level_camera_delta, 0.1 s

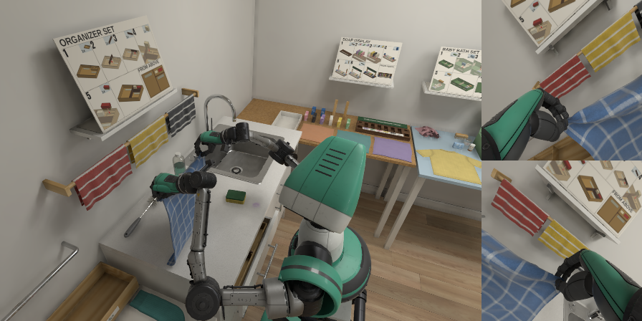R -156 670 957, -39 91 16, -84 -42 34, 0, tips 16 43 122, 23 56 124, 6 54 124, -10 43 56, -22 42 51. L -261 667 704, -38 91 15, 85 41 -33, 0, tips 16 -43 122, 23 -55 124, 6 -53 123, -11 -43 56, -22 -42 51. Base. Camera 1164, 1 59 81, 100 -1 0

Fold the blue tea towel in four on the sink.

R500500500t500509497i499494498m500495498r500500500l500500500 L500500500t501490496i499506498m500503498r500500500l500500500 B483494500
